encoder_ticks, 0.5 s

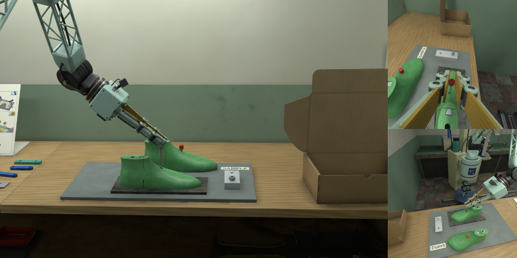R joints 5 51 97 110 -54 141, 847 -331 175, 0 -77 -64, -100 0 -1, 14. Torso joints 220. Base. Camera -767 -541 662, 96 6 -27, 6 -100 -1
2106,2630,3156,3297,1433,3648,14,220,0,0,2048

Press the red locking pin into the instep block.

2105,2637,3158,3287,1438,3657,0,220,0,0,2048
